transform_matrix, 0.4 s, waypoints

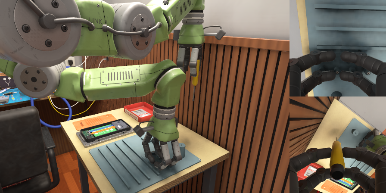R 627 -87 1061, 0 0 -100, -89 -46 0, 11, tips 19 -14 130, 18 13 131, -18 6 130, -18 -6 130. L 479 -116 831, -7 1 -100, 14 99 0, 7, tips 18 11 131, 18 -11 131, -18 -11 131, -18 11 131. Base. Camera 116 -478 1218, 61 72 -34, 76 -65 0
right matrix: 0.459 -0.888 -0.002 0.627 -0.888 -0.459 -0.001 -0.087 0.000 0.002 -1.000 1.061; gripper: 0.011; thumb: 0.019 -0.014 0.130; index: 0.018 0.013 0.131; middle: -0.018 0.006 0.130; ring: -0.018 -0.006 0.130
left matrix: -0.988 0.136 -0.070 0.479 0.135 0.991 0.009 -0.116 0.070 -0.001 -0.998 0.831; gripper: 0.007; thumb: 0.018 0.011 0.131; index: 0.018 -0.011 0.131; middle: -0.018 -0.011 0.131; ring: -0.018 0.011 0.131
base: 0.000 0.000 0.000

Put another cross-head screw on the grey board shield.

right matrix: 0.459 -0.888 -0.002 0.627 -0.888 -0.459 -0.002 -0.087 0.001 0.003 -1.000 1.061; gripper: 0.000; thumb: 0.018 -0.006 0.126; index: 0.025 -0.001 0.122; middle: -0.018 -0.005 0.122; ring: -0.018 0.006 0.122
left matrix: -0.988 0.136 -0.070 0.478 0.135 0.991 0.009 -0.117 0.070 -0.001 -0.998 0.831; gripper: 0.000; thumb: 0.018 0.006 0.131; index: 0.018 -0.006 0.131; middle: -0.018 -0.006 0.131; ring: -0.018 0.006 0.131
